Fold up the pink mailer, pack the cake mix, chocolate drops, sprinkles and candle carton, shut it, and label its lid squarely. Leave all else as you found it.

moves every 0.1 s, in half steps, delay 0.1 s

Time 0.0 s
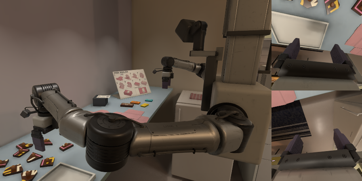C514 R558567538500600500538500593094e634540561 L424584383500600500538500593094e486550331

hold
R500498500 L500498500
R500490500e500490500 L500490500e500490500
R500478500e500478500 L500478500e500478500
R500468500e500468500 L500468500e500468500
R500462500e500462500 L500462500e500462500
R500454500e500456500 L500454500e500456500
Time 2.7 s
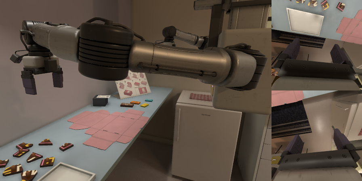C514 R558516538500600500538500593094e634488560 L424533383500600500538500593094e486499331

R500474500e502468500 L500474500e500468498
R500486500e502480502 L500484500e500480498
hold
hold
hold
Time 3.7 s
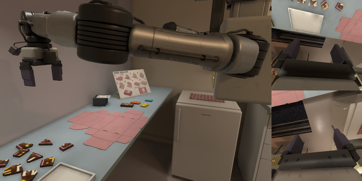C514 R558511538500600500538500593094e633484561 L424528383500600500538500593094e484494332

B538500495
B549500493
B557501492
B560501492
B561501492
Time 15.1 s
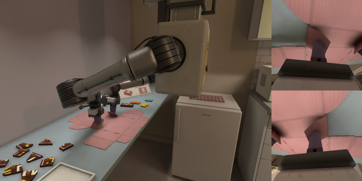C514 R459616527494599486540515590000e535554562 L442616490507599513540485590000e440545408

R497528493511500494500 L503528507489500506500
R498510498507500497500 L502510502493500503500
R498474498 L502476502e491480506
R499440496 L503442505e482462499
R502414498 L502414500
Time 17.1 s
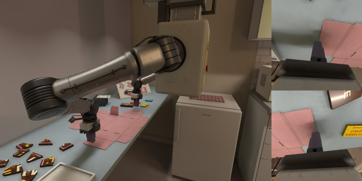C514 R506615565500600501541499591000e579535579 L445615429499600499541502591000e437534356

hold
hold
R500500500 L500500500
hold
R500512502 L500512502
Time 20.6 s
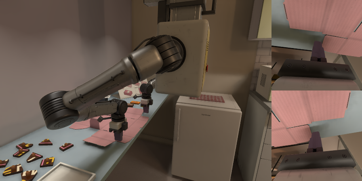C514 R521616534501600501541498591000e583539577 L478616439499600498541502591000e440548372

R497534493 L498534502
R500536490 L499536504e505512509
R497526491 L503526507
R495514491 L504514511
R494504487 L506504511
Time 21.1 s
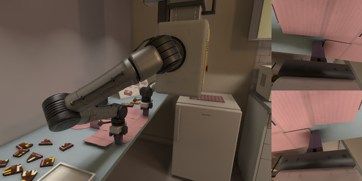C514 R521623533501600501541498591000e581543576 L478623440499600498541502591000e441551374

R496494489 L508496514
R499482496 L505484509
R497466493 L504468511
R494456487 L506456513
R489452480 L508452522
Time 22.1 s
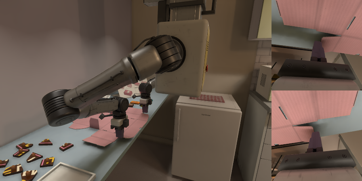C514 R520615531501600501541498591000e581541576 L479615442499600498541502591000e439548375

R498534498 L502534502
R494506489498500502500 L504508513502500498500
R489476482486500508500 L508476522515500495500
R488452474474502512500 L512452526526500488500
R481444456471500513500 L519444544529500487500
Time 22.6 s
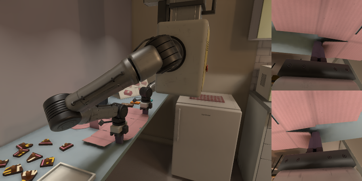C514 R519619530497600495541506591000e583540576 L480619443502600505541495591000e441550371

R475450443478500510500 L525450557524500490500
R471466434487500506500 L529466566515500495500e496506548
R471480434e455530492 L529482564
R472498438 L528498562
R474514443 L526512559
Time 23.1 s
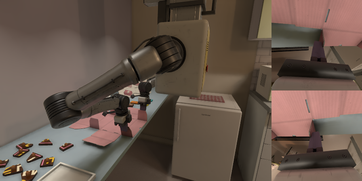C514 R513609515491598481540521589000e575545575 L487610458508598519540479589000e440552383

R478528450504500499500 L522530549494500501500
R483536460509500495500 L517538540489500504500
R488540474513500494500 L512540526486500508500
R493538484516500493500 L508536514486500508500
R497528493513500494500 L503528505489500504500
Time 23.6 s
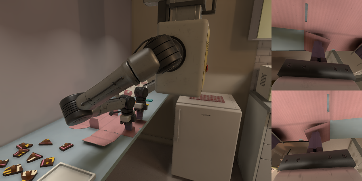C514 R508618504495599489541512590000e564558567 L491618469505599511541488591000e446558398

L502514502493500503500
R500482498 L502482502e494488513
R499452496 L503456505e486476512
R497430495 L501430506
R496424497 L497422506
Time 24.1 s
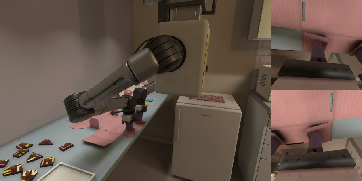C514 R507614503497600493541508591000e561557568 L492614470503600507541493591000e444554401

R494436513502500498500 L486436498498500500500
R489456527505500497500 L473456489496500501500
R490478521 L477478492
hold
hold
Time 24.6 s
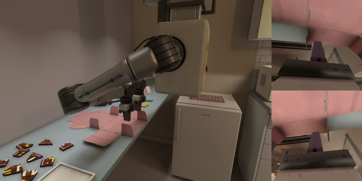C514 R505601506498600495541505591000e560552571 L488602469502600505541495591000e440549400

hold
hold
hold
hold
R500502500
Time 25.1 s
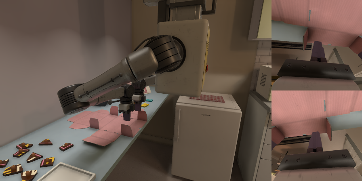C514 R505601506498600495541505591000e560552571 L488602469502600505541495591000e440549400

hold
hold
hold
R502500500500488500540 L495504507500512500540
R506500503502476500540 L489506514500526502540
R505500507502468502540 L486508520500534502540
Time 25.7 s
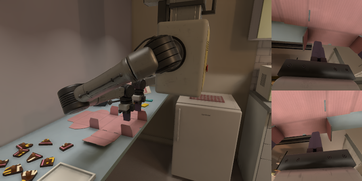C514 R506602506498600495536505593000e560552571 L488602470502600505546495588000e440548402

R507500507502466502540e498482510 L486508522498536502540e494480523
R507500507502464500540 L484510522498536502540e494478523
R507500507500464500540 L482508521500536500540
R507500505500464500540 L484510522500538500540
R507500505502464500540 L484510522500538502540
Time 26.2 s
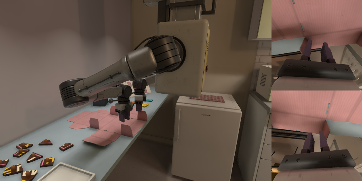C514 R508602508499600495504505600028e560547573 L483605476502600503573496568039e439543407

R505500507502464500540 L484508524500536502540
R505500507502464500540 L484508522500536502540
R507500505502464500540 L484508522500538502532
R507500505500464500534 L484510522500538502500
R507500507500464500500 L484510522498536502500
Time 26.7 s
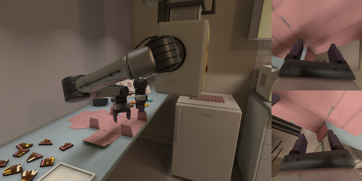C514 R509602510500600497470503595073e560545575 L479607482502600502592498538084e440540413

R507500507502464500500 L484508522498536502500
R507500505502464500500 L484508524500538500500e502484523
R505500505502464500500 L484510522500538500500
R505500507502466502500 L486510522500536502500
R507500505500466500500 L488510520500536502500
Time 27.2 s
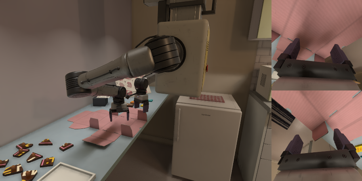C514 R511602511500600498440502580094e561542576 L475610488501600500600499504093e441537419

R507500505500464500500 L488514520500538502500
R505500505502464500500 L490518523500538502500
R505502507502464500500 L499530526500536500500
R505506505502466500500 L505542527500534500500
R505516507502470500500 L506542521500528500500
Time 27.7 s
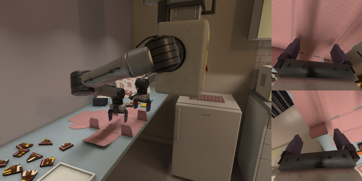C514 R512602513500600499417501555094e562540577 L473616494500600500595500470093e445539425

R505530507500474500500 L506536513500520500500
R501554504e499512496 L503536507
R497566504500496500500 L502536502
R491544505 L502532498
R488512508 L502532498500500500500
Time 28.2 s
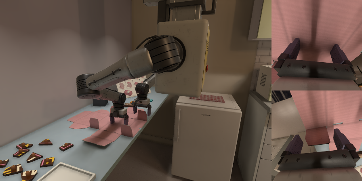C514 R512614514500600500409501542094e561543575 L474622497500600500591500459093e447542428

R484492509
R486482510
R484478509
R480476511
R475476514
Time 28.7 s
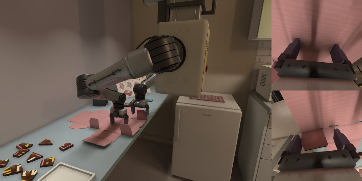C514 R509611516501600499409501542094e559541576 L474622497500600500591500459093e447542428

R471478517
R467482516
R465484516
R460484519
R457486523
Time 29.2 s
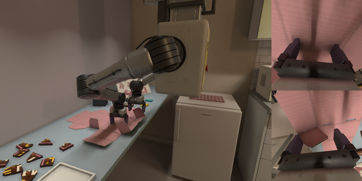C514 R503607519502600499409502542094e556539576 L473622497500600500591500459093e447542428

R453490524
R453498524
R455506523 L505532495500502500500
R460512521
R469518517
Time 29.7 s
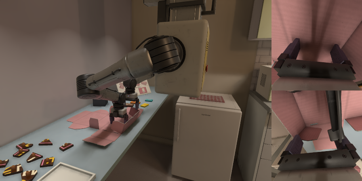C514 R490603525502600499409502542094e550538576 L473622497500600500591500459093e447542428

R480514513
R491488506
R493462507e497476508
R466466518
R438490530
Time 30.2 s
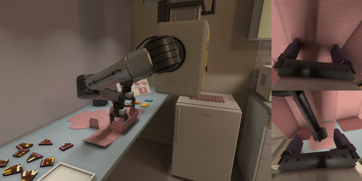C514 R484599527501600499409501542094e547535576 L473622497500600500591500459093e447542428

R423506533
R423510535
R431508533
R444508529
R469506517
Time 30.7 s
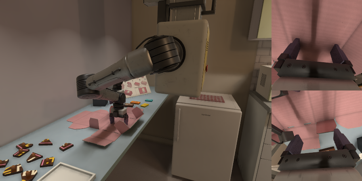C514 R464600537500600499409501542094e535536571 L473622497500600500591500459093e447542428

hold
hold
hold
hold
hold
R506502499
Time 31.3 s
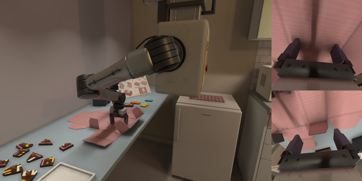C514 R461601538500600500409500542094e534536571 L473622497500600500591500459093e447542428

hold
R506502499
hold
hold
R502528500500498500500
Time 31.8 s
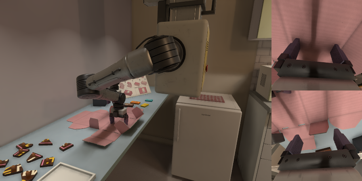C514 R462601538500600500409500542094e535536571 L473622497500600500591500459093e447542428

R500556502
R500568502500498500500
R500558502e490520486
R509536497500498500500
R515510495
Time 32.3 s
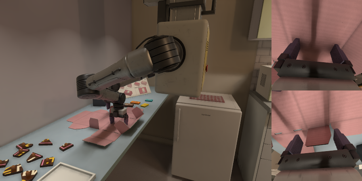C514 R461614538500600500409500541094e533541568 L473622497500600500591500459093e447542428

R519494493
R519486493
R524484492
R526484490
R528486489
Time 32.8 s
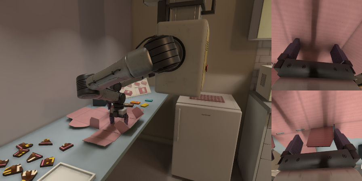C514 R464611537499600500408499540094e536540570 L473622497500600500591500459093e447542428

R531488487
R535490486
R537492484499500496484
R539494485
R542498483499500494470
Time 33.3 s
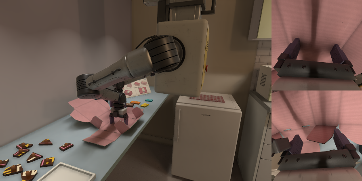C514 R470606535497600501409497541094e541538573 L473622497500600500591500459093e448542428

R539498485
R537500486497498493460
R535504486497498493464
R535508486497500493461
R531512487
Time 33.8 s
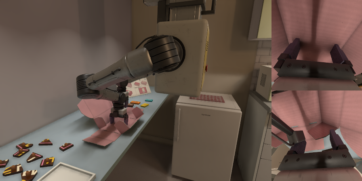C514 R476603532497600501409497540064e545536574 L473622497500600500591500459093e447542428

R526514490
R519514493
R513514496
hold
R511514498
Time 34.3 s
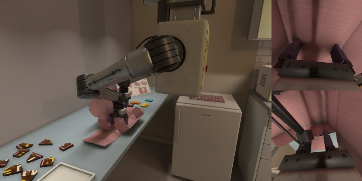C514 R479603530498600500409498541038e546537575 L473622497500600500591500459093e447542428

hold
R509512497
hold
hold
L505500493500500500492e496492501
L508468487
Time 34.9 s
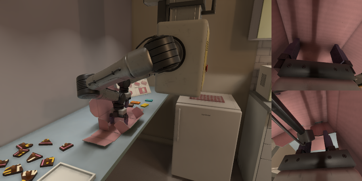C514 R479604530498600500409499541038e546537575 L473622497500600500591500459093e447541428

L510432479500498500500
L507414473500496502500
L510420455501498506500
L517432438504500511500
L517446424506500511500e468456454
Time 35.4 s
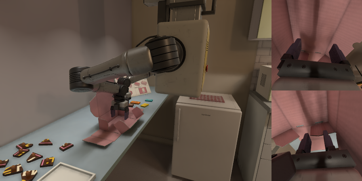C514 R480604530498600500409499541038e546537575 L476604489497600501592504460085e439530420

L515458415504500511500
L510474408503500509500
L508492410503500507500
L504522432501498504500
L500544464
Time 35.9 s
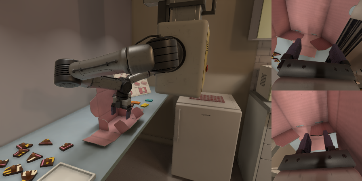C514 R480604530499600500409499541038e546537575 L479596467488599506591513461085e433526406

L490532490
L477508504
L470496511
L472498511
L470502511
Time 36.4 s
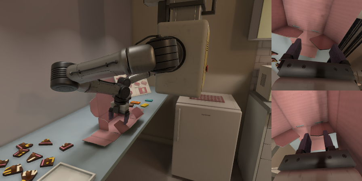C514 R480604530498600500409499541038e546537575 L474601466488599505591513461085e432526403

L469506513
L469510513e499492504
L470514511
L470516509
L474518508500500502500
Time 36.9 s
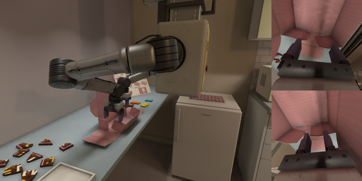C514 R480604530498600500409499541038e546537575 L467601469489599505591512461085e432524403

L481522507494500491500
L487524504490500478500
L494520501493500483500
hold
hold
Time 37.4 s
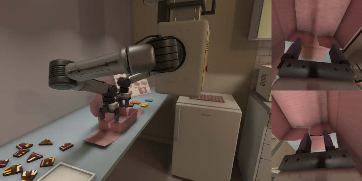C514 R480604530498600500409499541038e546537575 L462603471501600500592499461085e432525402

hold
R508486503501504496462
R513464506501510496500
R520466516500522498500
R526488523500532500500e532484514
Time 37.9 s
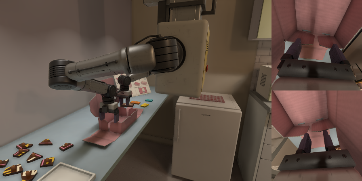C514 R482598532500600500412500548034e549535576 L462603471500600500592500461085e432525402

R532500526500536500500 L506508503
R532502526500536500500 L509508508
R532502526500538500500 L512508514
R532502526500538500500 L513510517
R532504528500538500500 L513510519
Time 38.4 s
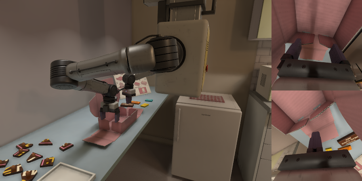C514 R490598539500600500434500575000e559532579 L463603474500600500592500461085e433525405

R532504528500538500500 L511512516
R530504528500536500500 L510514514
R525506529500536500500 L508516512
R523508530500538500500 L508518510
R523510532500538498500 L506520503
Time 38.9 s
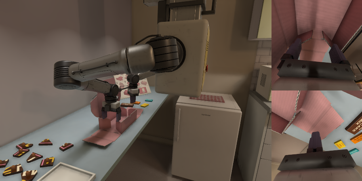C514 R498600547500600500465500593000e569531581 L465604477500600500592500461085e434526409

R520512534500538500500 L506520501
R518514534502538500500 L504520499
R514514535502536500500
R512516535500536500500 L504520499
R512518535500538500500
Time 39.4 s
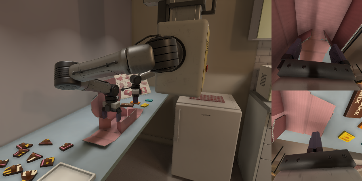C514 R502604556500600501499499600000e575530581 L465604477500600500592500461085e434527409

R510516536500538500500
R510516536500538500500e508494501
R512518537500536498500
R510516534500534500500
R510512526500528500500
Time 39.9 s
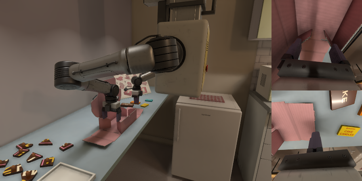C514 R504608565500600501533499594000e577529581 L465604477499600500592500461085e434527409

R505508515500518500500
hold
R502500500
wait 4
R500498500
hold
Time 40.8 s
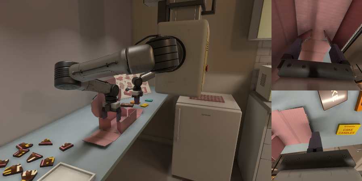C514 R504609567500600501540499591000e578530581 L465604477499600500592500461085e434527409

hold
hold
R502528500
R500554498
R499566496
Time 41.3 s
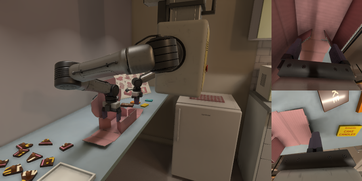C514 R504614567500600501540499591000e576532580 L465604477499600500592501461085e434527409

R499560496
R497538491
R497508485
R494474479487498506500
R489450470476500512500
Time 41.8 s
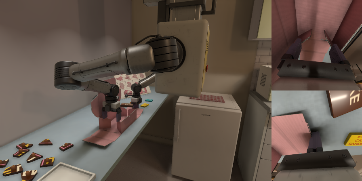C514 R502620564499600497540503592000e574536579 L465604477499600500592501461085e434527409

R482438452480500509500
R476438439491500503510 L505520497
R477448443498500502509e483486505
R485458459498500500522e485490503
R489458470496500501500e493490503
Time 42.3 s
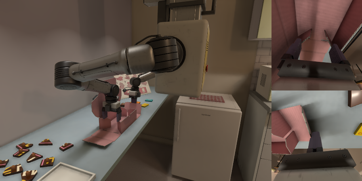C514 R497605553495599489539512591000e573532580 L465604477500600500592500461085e434527409

R489458470493500503536
R487462467489500504500
R486468463487500506540
R483476458483500507535
R482486454480500509540
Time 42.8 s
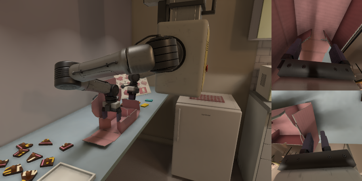C514 R493596543491597478539524589033e572531581 L465604477500600500592500461085e434527409

R480498452480500509500
R482508452483500507533
R483516456483500507500
R486520463483500507500
R486522465484500507500
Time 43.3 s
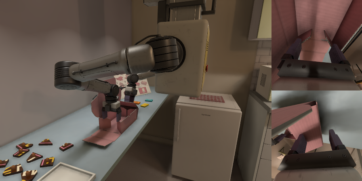C514 R488598531484591462536542583075e569536579 L465604477500600500592500461085e434527409

R486524463489500506500
R485524457493500503500
R484524454498500500491
R486524463
R492526476502500498481
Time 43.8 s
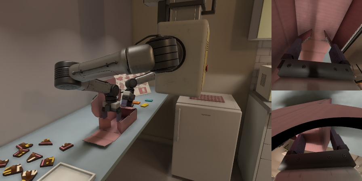C514 R483604521481588456535547581075e563543576 L465604477500600500592500461085e434527409

R500530490513500494500e475510494
R504534499524500490468
R504538503529500487500
R504540501529500487490
R504540501528500489490
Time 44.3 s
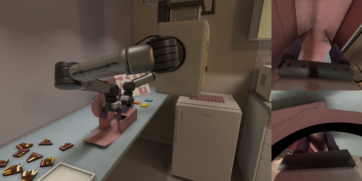C514 R484611522490597476538526589044e556545574 L465604478499600500592500461085e434527409

R506538501528500489490
R508528512529502487467
R509512518528502489461
R509504518517500493500
R509498516
